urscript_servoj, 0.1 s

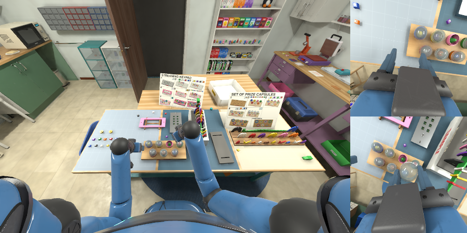R joints -27 11 129 0 -111 -8, 476 -17 1045, 43 21 -88, 55 -83 7, 47. L joints 4 -7 135 1 -104 -3, 433 232 967, 40 0 -91, 0 -100 0, 63. Torso joints 707. Base. Head 0 49. Camera 108 -1 1630, 66 0 -75, 0 -100 0
servoj([-0.4672, 0.1853, 2.2587, -0.0051, -1.9396, -0.1375]) # right
rq_move(126) # right
servoj([0.0637, -0.1306, 2.3614, 0.0262, -1.8152, -0.0530]) # left
rq_move(84) # left
set_torso([0.707])
set_base([0.000, 0.000, 0.0000])
set_head([-0.0019, 0.8492])

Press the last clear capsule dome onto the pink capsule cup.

servoj([-0.4892, 0.2531, 2.0388, -0.0047, -1.9431, -0.0844]) # right
rq_move(136) # right
servoj([0.0636, -0.1313, 2.3623, 0.0265, -1.8152, -0.0530]) # left
set_base([0.000, 0.000, 0.0002])
set_head([-0.0047, 0.8492])
